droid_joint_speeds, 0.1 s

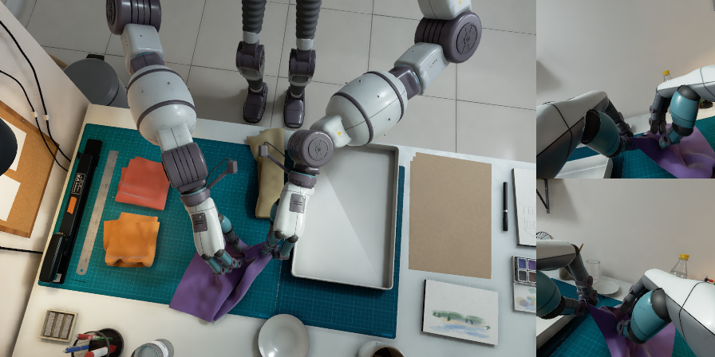R joints 45 19 -36 83 26 -38 35, 833 -7 76, 24 45 -86, 95 6 30, 16, tips 21 40 153, 30 76 155, 6 76 155. L joints 45 30 -50 95 -17 -44 84, 808 75 100, 53 -26 -81, -85 -17 -50, 0, tips 20 -49 154, 30 -63 155, 6 -63 155. Torso joints 527. Base. Camera 924 78 1038, -29 -3 -96, -14 99 1

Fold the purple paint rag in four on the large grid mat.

[-0.28, -0.12, 0.23, 0.16, -0.58, 0.27, 0.15, 0.84, -0.001, -0.012, 0.000, -0.001, 0.009, 0.000, 0.000, 0.000, 0.000, 0.00, 0.00, 0.00, -0.01, 0.00, 0.00, 0.00, 1.00, 0.000, 0.000, 0.000, 0.000, 0.000, 0.000, 0.000, 0.000, 0.000, 0.000, 0.000, 0.000, 0.00]
